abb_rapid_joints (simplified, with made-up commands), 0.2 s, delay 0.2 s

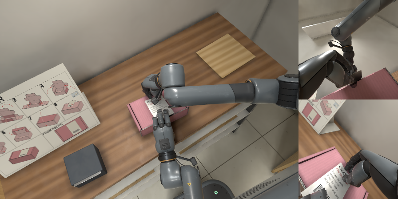R joints 41 20 -61 90 24 -70 49, 561 53 91, -12 -4 -99, 93 36 -12, 14, tips 17 31 124, 25 61 124, 6 62 125, -13 40 67. L joints -28 1 -30 97 2 36 -5, 461 57 104, 89 -32 -33, -36 -1 -93, 16, tips 17 -30 123, 25 -63 125, 6 -63 125, -13 -40 66. Torso joints 762. Base. Camera 158 202 858, 46 -15 -88, -43 -90 -7
T_ROB_R: MoveAbsJ [41.5,20.4,-61.0,90.0,23.6,-70.3,49.5], v10, fine, tool0;
T_ROB_R: g_MoveTo 14.2;
T_ROB_R: Set_thumb [16.9,30.7,123.6];
T_ROB_R: Set_index [24.8,60.6,124.0];
T_ROB_R: Set_middle [5.6,62.2,124.6];
T_ROB_R: Set_ring [-13.1,40.3,67.1];
T_ROB_L: MoveAbsJ [-28.3,1.1,-30.4,96.5,1.8,36.3,-5.5], v10, fine, tool0;
T_ROB_L: g_MoveTo 16.3;
T_ROB_L: Set_thumb [17.5,-30.1,123.5];
T_ROB_L: Set_index [24.9,-62.9,124.9];
T_ROB_L: Set_middle [5.6,-62.9,124.8];
T_ROB_L: Set_ring [-13.1,-40.3,66.3];
Set_torso [761.6];
Set_base [0.0,0.0,0.0];

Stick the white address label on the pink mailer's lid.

T_ROB_R: MoveAbsJ [41.6,20.0,-61.3,88.4,23.9,-69.7,49.2], v40, fine, tool0;
T_ROB_R: g_MoveTo 24.4;
T_ROB_R: Set_thumb [17.3,30.6,123.8];
T_ROB_R: Set_index [25.8,77.0,127.2];
T_ROB_R: Set_middle [5.6,67.2,126.6];
T_ROB_R: Set_ring [-13.1,40.3,67.2];
T_ROB_L: MoveAbsJ [-27.9,1.0,-30.1,96.2,2.0,35.8,-5.3], v10, fine, tool0;
T_ROB_L: g_MoveTo 10.9;
T_ROB_L: Set_thumb [16.7,-30.7,123.3];
T_ROB_L: Set_index [23.9,-56.9,124.9];
T_ROB_L: Set_middle [5.6,-57.9,124.8];
T_ROB_L: Set_ring [-13.3,-40.3,66.4];
